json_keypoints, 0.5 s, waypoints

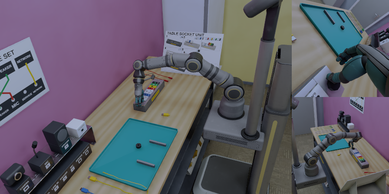R 546 178 69, 0 0 -100, -17 99 0, 37, tips 18 12 105, 20 62 105, 5 62 105. Base. Camera -49 1204 900, 40 -73 -56, -90 -42 -10
{"arm": {"points": [546.5, 178.6, 188.7, 550.9, 149.7, 68.8, 541.3, 206.4, 68.6], "thumb": [18.2, 11.9, 105.1], "index": [20.0, 61.6, 105.1], "middle": [5.4, 62.3, 105.3]}, "base": [0.0, 0.0, 0.000]}

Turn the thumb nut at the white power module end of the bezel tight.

{"arm": {"points": [570.1, 183.0, 188.7, 574.7, 158.0, 68.8, 566.2, 207.2, 68.6], "thumb": [11.0, 19.4, 104.0], "index": [20.7, 61.9, 105.1], "middle": [5.4, 62.4, 105.3]}, "base": [0.1, -0.3, 0.000]}
